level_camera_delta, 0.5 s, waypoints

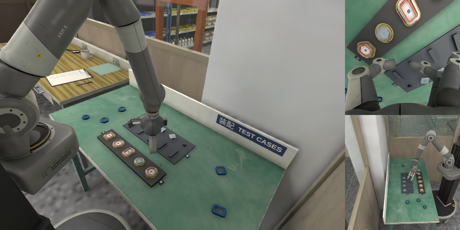R -57 626 619, 0 100 0, -14 0 99, 33, tips 0 -29 158, 30 122 159, 0 27 160, -30 121 160. Base. Camera 685, 4 58 81, 100 -6 0

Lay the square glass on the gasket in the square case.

R585510599500493500501t500500500i500502498m500500500r500504497 B500500500
